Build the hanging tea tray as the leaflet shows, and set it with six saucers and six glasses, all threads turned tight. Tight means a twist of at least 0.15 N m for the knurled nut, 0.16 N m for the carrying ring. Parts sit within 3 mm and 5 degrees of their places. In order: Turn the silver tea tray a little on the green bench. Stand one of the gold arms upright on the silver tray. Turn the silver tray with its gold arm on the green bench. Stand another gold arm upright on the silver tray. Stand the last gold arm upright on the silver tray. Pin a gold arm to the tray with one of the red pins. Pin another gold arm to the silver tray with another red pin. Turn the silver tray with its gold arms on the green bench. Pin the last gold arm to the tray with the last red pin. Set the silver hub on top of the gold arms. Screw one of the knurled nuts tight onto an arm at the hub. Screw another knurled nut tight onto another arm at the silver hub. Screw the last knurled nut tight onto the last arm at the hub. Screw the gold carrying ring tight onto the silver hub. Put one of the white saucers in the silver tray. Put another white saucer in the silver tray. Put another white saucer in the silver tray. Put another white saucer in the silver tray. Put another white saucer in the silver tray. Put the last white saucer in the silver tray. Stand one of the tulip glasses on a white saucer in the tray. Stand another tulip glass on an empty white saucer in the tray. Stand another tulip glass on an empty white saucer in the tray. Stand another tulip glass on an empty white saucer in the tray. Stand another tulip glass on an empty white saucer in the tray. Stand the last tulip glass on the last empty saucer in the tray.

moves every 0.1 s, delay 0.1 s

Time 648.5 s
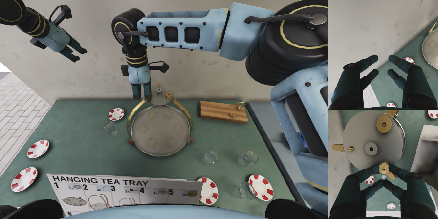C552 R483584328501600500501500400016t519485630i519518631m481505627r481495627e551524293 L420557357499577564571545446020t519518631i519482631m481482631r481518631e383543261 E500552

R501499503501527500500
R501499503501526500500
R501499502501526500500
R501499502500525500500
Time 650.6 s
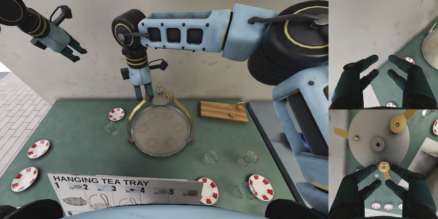C552 R483584326500600500541500409029t519478631i519524631m481514629r481486629e553525294 L420557357499577564571545446020t519518631i519482631m481482631r481518631e384543261 E500552

R510500492500432500500m500505501r500495501
R509500494499441500500m500503501r500497501
R508499496500454500500
R505500497500471500500e504502501
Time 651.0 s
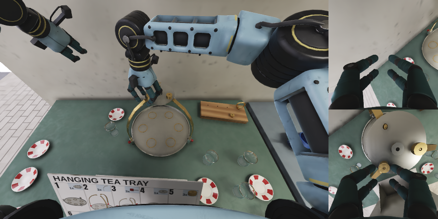C552 R485584323500600500592500462030t519477631i519523631m481522630r481478631e557528295 L420557357499577564571545446020t519518631i519482631m481482631r481518631e384543261 E500552

Rm500501500e501499500
hold
hold
R501499499
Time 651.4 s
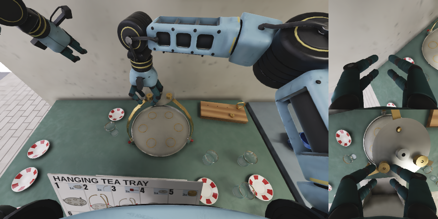C552 R486584323500600500599500486030t519477631i519523631m481523631r481477631e558528295 L420557357499577564571545446020t519518631i519482631m481482631r481518631e383543261 E500552

hold
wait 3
R504500499500487500500
R506500499500476500500
R506500499500477500500
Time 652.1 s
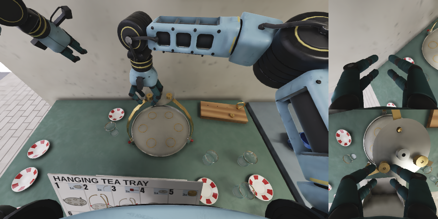C552 R487584323500600500599500489030t519477631i519523631m481523631r481477631e559528295 L420557357499577564571545446020t519518631i519482631m481482631r481518631e384543261 E500552

R504499499500486500500
hold
hold
hold
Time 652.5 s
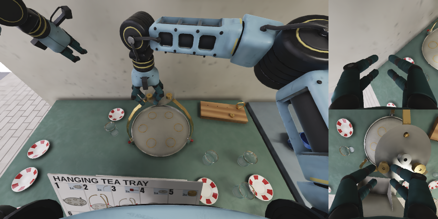C552 R488584323500600500600500509030t519477631i519523631m481523631r481477631e560529296 L420557357499577564571545446020t519518631i519482631m481482631r481518631e383543261 E500552

hold
Rt500511500i500489500m500489500r500510500
Rt500506499i500491498m500491498r500510498
Rt500503500i500497500m500497500r500504500
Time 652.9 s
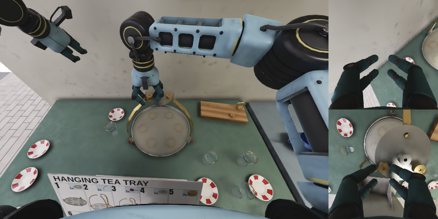C552 R488584323500600500600500509027t519478631i519522631m481522631r481479631e560529296 L420557357499577564571545446020t519518631i519482631m481482631r481518631e384543261 E500552

Ri500501500m500496500r500505500
hold
hold
Rt500505498i500490497m500493497r500508497
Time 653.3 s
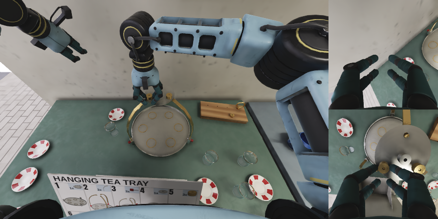C552 R488584323500600500600500509022t519481631i519520631m481514631r481487631e560529296 L420557357499577564571545446020t519518631i519482631m481482631r481518631e383543261 E500552

Rt500516494i500474489m500479489r500521488
Rt500524488i500463478m500468479r500532478
Rt500524488i500462477m500471480r500528479
Rt500524487i500462476r500527481
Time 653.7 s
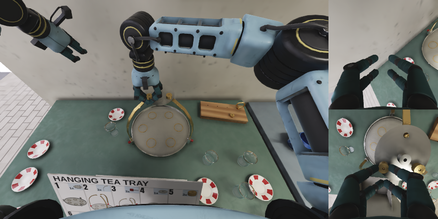C552 R488584323500600500600500509017t519484630i519517631m481506627r481496627e560529296 L420557357499577564571545446020t519518631i519482631m481482631r481518631e383543261 E500552

Rt500524488
R500499498500504501500
R499499498500512501500
R497499498500520500500
R496499499500525500500
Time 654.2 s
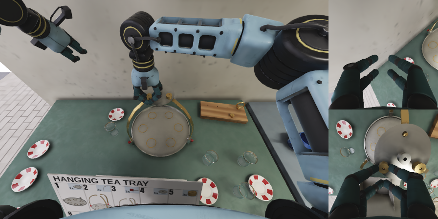C552 R487585323500600500600500502016t519485629i519517630m481506627r481496627e560529296 L420557357499577564571545446020t519518631i519482631m481482631r481518631e383543261 E500552

R496499499500527500500
R496499499500528500500
R496499499500528500500
R496499500501528501500
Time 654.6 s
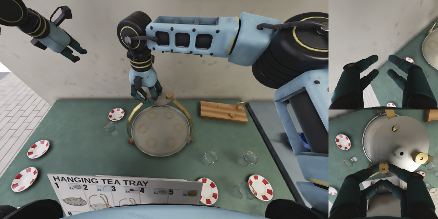C552 R486585323500600499596500473016t518485629i519517631m481506627r481496627e558528295 L420557357499577564571545446020t519518631i519482631m481482631r481518631e383543261 E500552

R496499500501528501500
R496499501500528501500
R497499500500525500500
R497499500500520500500
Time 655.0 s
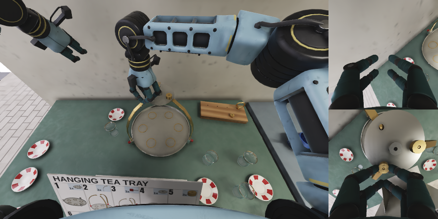C552 R485585323500600500583500445016t518485629i519517631m481506627r481496627e556527295 L420557357499577564571545446020t519518631i519482631m481482631r481518631e383543261 E500552

R501499498500494500500
hold
hold
hold
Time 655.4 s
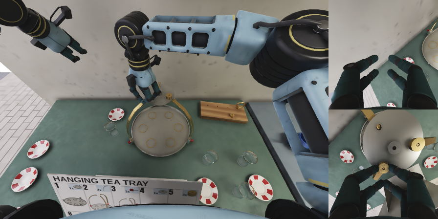C552 R485584323500600499583500444016t518485629i519517631m481506627r481496627e556527295 L420557357499577564571545446020t519518631i519482631m481482631r481518631e383543261 E500552

hold
R500499499501503501500
R500499500501506501500
R500499500501509500500
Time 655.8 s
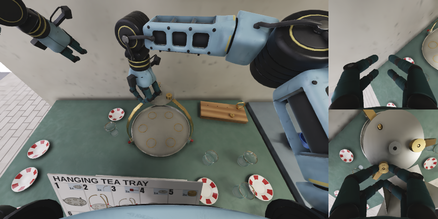C552 R485585323500600499584500445016t519485629i519517631m481506627r481496627e556527295 L420557357499577564571545446020t519518631i519482631m481482631r481518631e383543261 E500552

R499499500500510500500
R500499500500508500500
R500499499
hold
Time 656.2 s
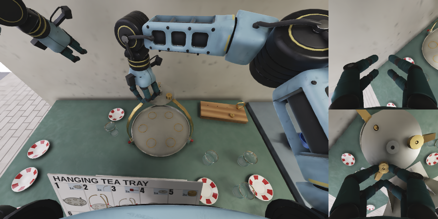C552 R484585324500600500577500437016t518485629i519517631m481506627r481496627e556527295 L420557357499577564571545446020t519518631i519482631m481482631r481518631e383543261 E500552

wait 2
Rt500512495i500479491m500485492r500515492
Rt500501500i500501500m500499500r500499500
Rt500498500i500502500m500502500r500498500
Rt500496500i500504500m500504500r500496500
Rt500493500i500505500m500510501r500489501
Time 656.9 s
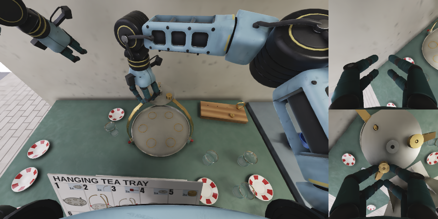C552 R484584324500600500577500436021t518483630i519521631m481508628r481493628e556527295 L420557357499577564571545446020t519518631i519482631m481482631r481518631e383543261 E500552

Rt501492501i500505500m500512502r500487502
Rt501497501i500502500m500512503r500487503
Rt501499501
Ri500499500m500505502r500495502
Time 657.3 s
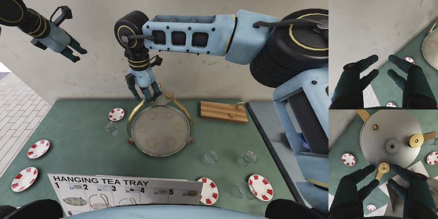C552 R484584324500600500577500436032t519476631i519525631m481519630r481481630e556527295 L420557357499577564571545446020t519518631i519482631m481482631r481518631e384543261 E500552

Rm500503501r500497501
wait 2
R501497499t500498500i500501500m500503500r500497500
R501493499
R502485499m500502500r500498500
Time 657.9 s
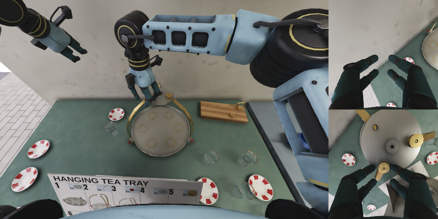C552 R484584324500600500577500436031t519476631i519524631m481523631r481477631e556527295 L420557357499577564571545446020t519518631i519482631m481482631r481518631e384543261 E500552

R504478499
R511471500500499500500
R520467501
R534467505500499501500
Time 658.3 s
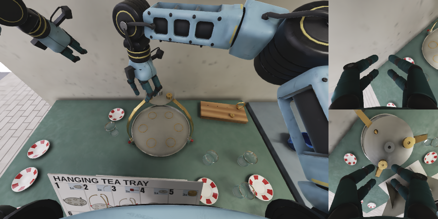C552 R486577324500600500577500436034t519475631i519525631m481525631r481475631e557525294 L420557357499577564571545446020t519518631i519482631m481482631r481518631e384543261 E500552

R548471509500499502500
R560480514501499503500
R569491517501498503500
R573503520501498503500e557507491
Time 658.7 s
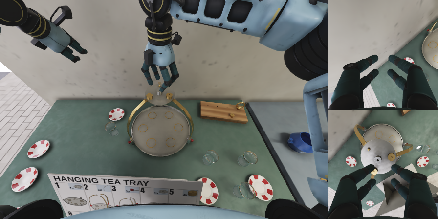C552 R501568328497600501578503437034t519475631i519525631m481525631r481475631e568522292 L420557357499577564571545446020t519518631i519482631m481482631r481518631e384543261 E500552

R574514522501498502500
R573523522501498502500
R571530520501497501500
R569535519502497500500
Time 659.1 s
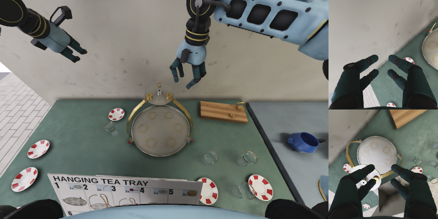C552 R524573335494600502579506439034t519475631i519525631m481525631r481475631e587525289 L420557357499577564571545446020t519518631i519482631m481482631r481518631e383543261 E500552

R568539517
R567542515501498499500
R566544513501498499500
R564546511501497499500e527522485
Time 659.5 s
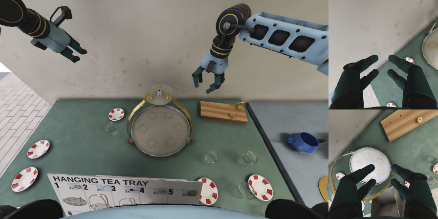C552 R545586342493600503581507442034t519475631i519525631m481525631r481475631e600533285 L420557357499577564571545446020t519518631i519482631m481482631r481518631e383543261 E500552

R563548509501497498500e524519484
R562549507500497498500
R562550505500497497500
R561551503500496497500
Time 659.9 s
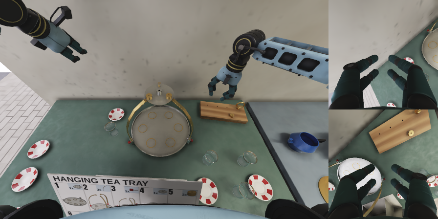C552 R566601345494600503583506444034t519475631i519525631m481525631r481475631e609540279 L420557357499577564571545446020t519518631i519482631m481482631r481518631e383543261 E500552

R560553502500496497500
R558554500499496497500
R556554499499497497500
R550553498499497497500
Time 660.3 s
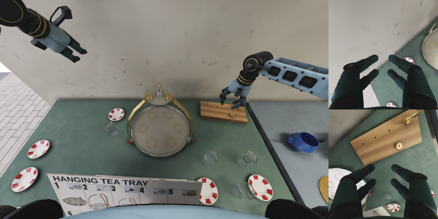C552 R585619346497600501585503448034t519475631i519525631m481525631r481475631e614547276 L420557357499577564571545446020t519518631i519482631m481482631r481518631e383543261 E500552

R542550498499497497500
R530544498
R519537498
R509527499
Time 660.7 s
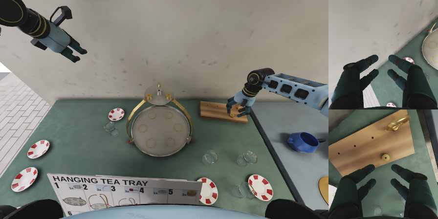C552 R598635346499600499587500451034t519475631i519525631m481525631r481475631e614553275 L420557357499577564571545446020t519518631i519482631m481482631r481518631e383543261 E500552

R503518499
hold
R500504499
hold
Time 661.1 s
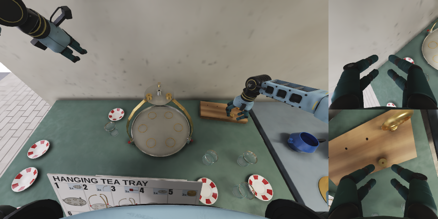C552 R600641346500600500587500451034t519475631i519525631m481525631r481475631e613556276 L420557357499577564571545446020t519518631i519482631m481482631r481518631e383543261 E500552

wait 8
R499499499
hold
hold
hold
R499501499
R500504499
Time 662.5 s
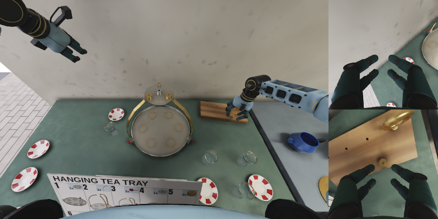C552 R600641346500600500587500451034t519475631i519525631m481525631r481475631e613556276 L420557357499577564571545446020t519518631i519482631m481482631r481518631e383543261 E500552

R500507499
R500510499500499500500
R500512499
R499513499e494502506
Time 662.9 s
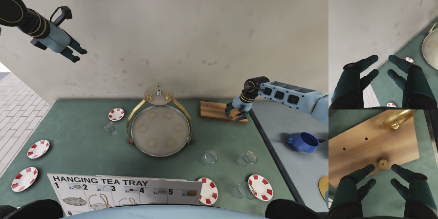C552 R600644346500600500587500451034t519475631i519525631m481525631r481475631e613557277 L420557357499577564571545446020t519518631i519482631m481482631r481518631e383543261 E500552

R499511499e495503505
R500508499e496502504
R500506499
R500504499
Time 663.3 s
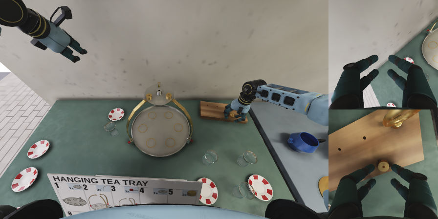C552 R600647346500600500587500451034t519475631i519525631m481525631r481475631e612558278 L420557357499577564571545446020t519518631i519482631m481482631r481518631e383543261 E500552

hold
hold
hold
Rt500506500i500495500m500495500r500505500
Rt500510500
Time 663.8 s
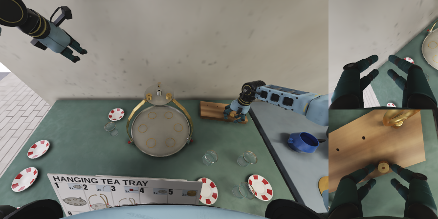C552 R600648346500600500587500451034t519475631i519525631m481525631r481475631e611559278 L420557357499577564571545446020t519518631i519482631m481482631r481518631e383543261 E500552

Rt500505500i500495500m500495500r500505500
Rt500505500i500495500m500495500r500505500
Ri500495500m500495500r500505500
Rt500505499i500493498m500493498r500507498
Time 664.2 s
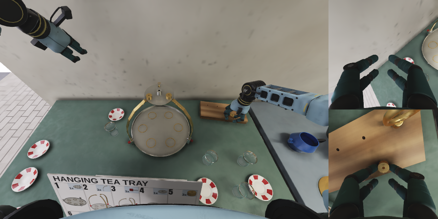C552 R600648346500600500587500451022t519482631i519520631m481520631r481480631e611559278 L420557357499577564571545446020t519518631i519482631m481482631r481518631e383543261 E500552

Rt500514494i500478491m500479491r500521491
Rt500522488i500467481m500470482r500530482
Rt500519491i500471485m500478488r500522488
Rt500517493i500472487m500487493r500514493
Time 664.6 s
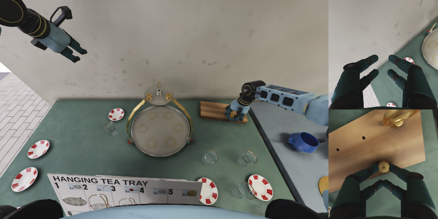C552 R600648346500600500587500451014t519486629i519517630m481505626r481495626e611559278 L420557357499577564571545446020t519518631i519482631m481482631r481518631e383543261 E500552

Rt500512496i500478491m500491496r500509496
Rt500507499i500487495m500499500r500501500
Rt500505499i500490497m500502501r500498501
Ri500491497m500502501r500498501
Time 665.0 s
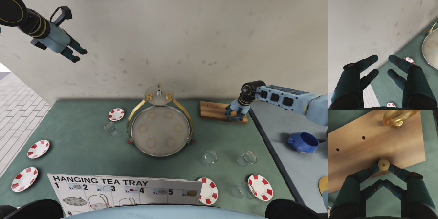C552 R600648346500600500587500451015t519485630i519517630m481506627r481494627e611559278 L420557357499577564571545446020t519518631i519482631m481482631r481518631e383543261 E500552

Rt500505499i500492498m500503502r500497502
Rt500504499i500493498m500503501r500497501
Ri500494498m500503501r500497501
Rt500503499i500495498m500503501r500497501
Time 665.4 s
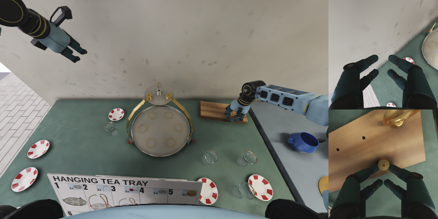C552 R600648346500600500587500451016t519485631i519517631m481510628r481490629e611559278 L420557357499577564571545446020t519518631i519482631m481482631r481518631e383543261 E500552

Rm500503501r500497501
R500498499
R500496499
R500491499
R500485500500501500500
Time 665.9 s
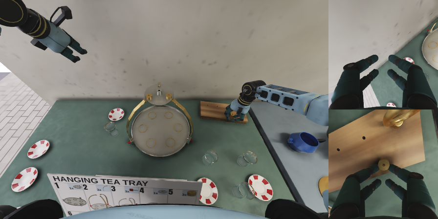C552 R600648346500600500587500451017t519485631i519518631m481512629r481488629e611559278 L420557357499577564571545446020t519518631i519482631m481482631r481518631e383543261 E500552

R500479500
R500474500
R500471499
R500469499
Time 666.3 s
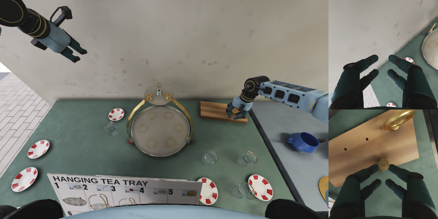C552 R600641346500600500587500451017t519485631i519518631m481512629r481488629e613556277 L420557357499577564571545446020t519518631i519482631m481482631r481518631e383543261 E500552

R500470498
R500473499t500504499i500493498m500498500r500502500
R499478499t500505498i500491497m500497499r500503499
R500483499t500503499i500494498m500499500r500501500
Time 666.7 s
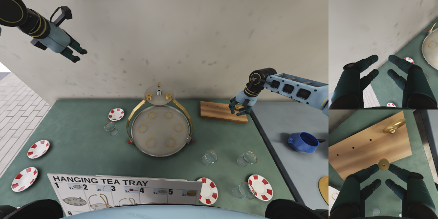C552 R600632346500600500587500451017t519485631i519518631m481512629r481488629e615553275 L420557357499577564571545446020t519518631i519482631m481482631r481518631e383543261 E500552

R500489499m500501500r500499500
Ri500495499
hold
hold
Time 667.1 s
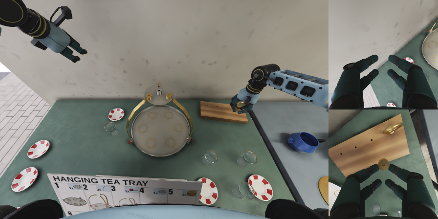C552 R600629346500600500587500451017t519485631i519518631m481512629r481488629e615552274 L420557357499577564571545446020t519518631i519482631m481482631r481518631e383543261 E500552

Ri500494498
hold
B500501500
B500509500
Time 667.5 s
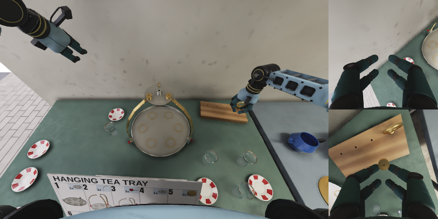C552 R600629346500600500587500451017t519485631i519518631m481512629r481488629e615552274 L420557357499577564571545446020t519518631i519482631m481482631r481518631e383543261 E500552

B500523500
B500538500
B500549500
B500554500
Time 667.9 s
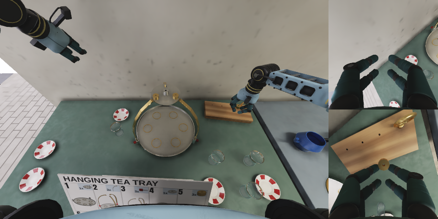C552 R598629346499600500587500451017t519485631i519518631m481512629r481488629e616551274 L419557357499577564571546446020t519518631i519482631m481482631r481518631e383543261 E500552

B500554500
B500547501
B500536500
B500520500
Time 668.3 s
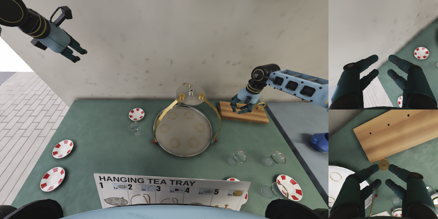C552 R600628346500600500587500451017t519485631i519518631m481512629r481488629e619552274 L420558357500577564571545446020t519518631i519482631m481482631r481518631e386543261 E500552

hold
hold
hold
hold
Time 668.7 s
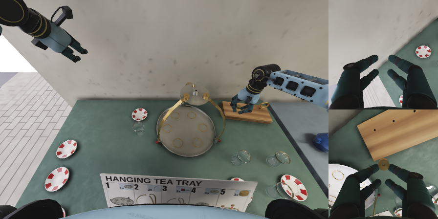C552 R600629346500600500587500451017t519485631i519518631m481512629r481488629e615552274 L420557357499577564571546446020t519518631i519482631m481482631r481518631e383543261 E500552

R496497499
hold
hold
hold
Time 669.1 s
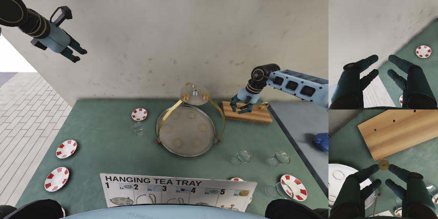C552 R600628346500600500587500451017t519485631i519518631m481512629r481488629e616551274 L420557357499577564571545446020t519518631i519482631m481482631r481518631e383543261 E500552

hold
hold
hold
R494496502502500503500
